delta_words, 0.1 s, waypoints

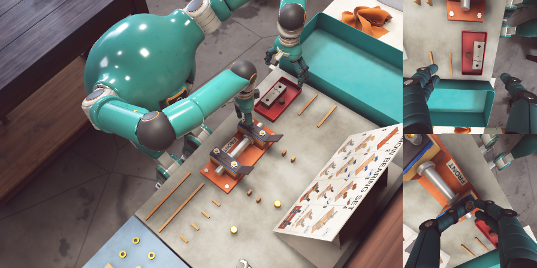R 22 1097 679, 0 100 2, -26 -1 97, 17, tips 0 -18 145, 12 15 147, -12 17 146. L 158 1034 806, 0 100 1, -74 -1 67, 115, tips 0 66 145, 12 -65 147, -12 -65 147. Base. Camera 1209, -9 86 49, 99 11 0

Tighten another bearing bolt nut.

R down 1 ccw 29 tipright 1 open 3t500499500i500503500 L left 1 down 1 near 1 tipaway 0 open 1t500500500i500500500m500500500 B500500500
